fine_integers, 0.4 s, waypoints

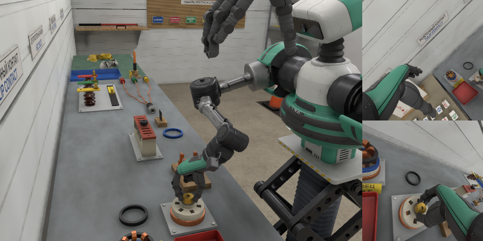R 468 44 71, 1 2 -100, 77 -64 -1, 23, tips 13 27 124, 24 65 126, 6 66 125, -10 43 56, -22 42 51. L 480 316 526, -1 -1 -100, -98 17 0, 96, tips 15 12 123, 21 -106 124, 4 -106 125, -13 -107 122, -28 -104 102. Base. Camera 700 700 591, -28 -88 -39, -96 29 2
46802,4374,7052,-28328,-13288,-196,2303,1333,2733,12400,2364,6521,12553,622,6552,12462,-1017,4335,5572,-2188,4168,5058,47999,31645,52613,20150,-23995,21,9600,1507,1202,12308,2109,-10566,12423,398,-10620,12530,-1253,-10690,12154,-2812,-10438,10221,0,0,0

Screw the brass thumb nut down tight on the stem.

46828,4383,7217,-28067,-13950,-71,2686,1272,2424,12402,2406,6667,12549,621,6725,12466,-1016,4224,5573,-2130,4123,5120,48042,31654,52583,20144,-23989,25,9600,1507,1202,12308,2109,-10566,12423,398,-10620,12530,-1253,-10690,12154,-2812,-10438,10221,6,0,0
